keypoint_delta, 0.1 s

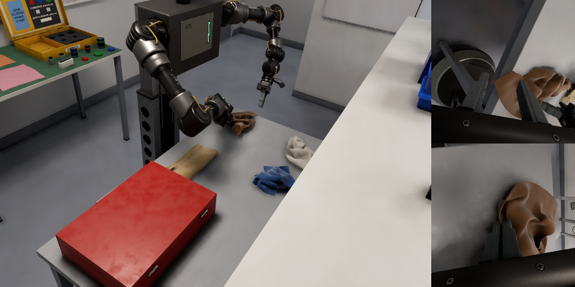R 129 924 1418, 36 76 54, 43 -64 63, 2. L 309 901 1567, -20 81 -55, -27 -59 -76, 43. Base. Camera 941, 4 60 80, 100 -7 0

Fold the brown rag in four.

R500501500500500500501500500 L505522518494473480494491477 B500500500
